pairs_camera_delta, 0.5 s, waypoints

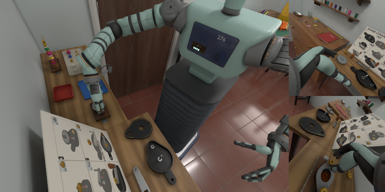R -194 46 632, -9 64 76, 25 76 -60, 28, tips 12 19 105, 20 60 105, 6 60 105. L 306 200 450, -92 15 37, 6 -86 50, 81, tips 13 10 103, 18 -89 104, 3 -89 105. Base. Camera 601, 8 -65 -76

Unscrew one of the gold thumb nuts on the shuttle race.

R: position x=+4 y=-1 z=+0 rotation rx=-5.4 ry=+40.7 rz=+47.5 grip=+1 thumb thumb_x=+0 thumb_y=+0 thumb_z=+0 index index_x=+0 index_y=-1 index_z=+0 middle middle_x=+0 middle_y=+0 middle_z=+0 | L: position x=+0 y=+0 z=+0 | base forward=+0 left=+0 turn_left=+0.0
